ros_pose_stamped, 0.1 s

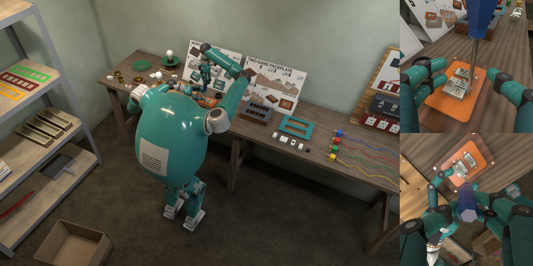R 450 63 1040, -2 0 -100, -56 -83 1, 12, tips 0 -15 145, 12 17 146, -12 11 146. L 456 72 914, 38 -87 -33, -92 -40 -1, 50, tips 0 35 146, 12 -33 146, -12 -33 146. Base. Camera -874 -666 2171, 59 34 -73, 50 -87 0
right_pose: {position: {x: 0.4503, y: 0.0628, z: 1.0404}, orientation: {x: 0.957, y: -0.290, z: -0.009, w: 0.001}}
right_gripper: {position: 0.0120}
right_thumb: {thumb_x: 0.0000, thumb_y: -0.0149, thumb_z: 0.1446}
right_index: {index_x: 0.0115, index_y: 0.0169, index_z: 0.1460}
right_middle: {middle_x: -0.0115, middle_y: 0.0115, middle_z: 0.1461}
left_pose: {position: {x: 0.4559, y: 0.0725, z: 0.9144}, orientation: {x: 0.680, y: -0.451, z: 0.485, w: 0.315}}
left_gripper: {position: 0.0501}
left_thumb: {thumb_x: 0.0000, thumb_y: 0.0346, thumb_z: 0.1456}
left_index: {index_x: 0.0115, index_y: -0.0327, index_z: 0.1465}
left_middle: {middle_x: -0.0115, middle_y: -0.0326, middle_z: 0.1465}
base: {forward: 0.0000, left: 0.0000, turn_left: 0.000}

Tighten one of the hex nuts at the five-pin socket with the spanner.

right_pose: {position: {x: 0.4503, y: 0.0628, z: 1.0384}, orientation: {x: 0.953, y: -0.303, z: -0.009, w: 0.001}}
right_gripper: {position: 0.0000}
right_thumb: {thumb_x: 0.0000, thumb_y: 0.0019, thumb_z: 0.1367}
right_index: {index_x: 0.0115, index_y: -0.0011, index_z: 0.1392}
right_middle: {middle_x: -0.0115, middle_y: 0.0008, middle_z: 0.1413}
left_pose: {position: {x: 0.4559, y: 0.0726, z: 0.9144}, orientation: {x: 0.680, y: -0.450, z: 0.486, w: 0.315}}
left_gripper: {position: 0.0504}
left_thumb: {thumb_x: 0.0000, thumb_y: 0.0345, thumb_z: 0.1456}
left_index: {index_x: 0.0115, index_y: -0.0328, index_z: 0.1464}
left_middle: {middle_x: -0.0115, middle_y: -0.0327, middle_z: 0.1464}
base: {forward: -0.0001, left: -0.0002, turn_left: 0.000}
